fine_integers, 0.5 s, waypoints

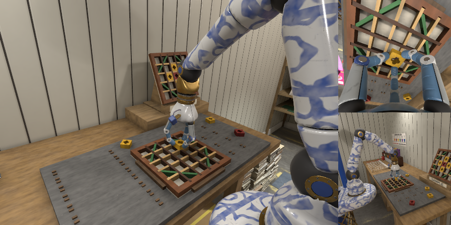R 445 54 91, 0 5 -100, 100 4 0, 35, tips 0 -22 145, 24 12 146, -24 13 146. Base. Camera -32 403 452, 78 -48 -39, -51 -86 4
44533,5449,9051,-21491,-22384,-518,3466,0,-2180,14520,2360,1242,14611,-2402,1341,14638,0,0,0

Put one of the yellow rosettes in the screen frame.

39506,4731,7129,-19953,-23417,-479,2027,0,-2189,14593,1155,1150,14211,-1203,1143,14238,5,0,0
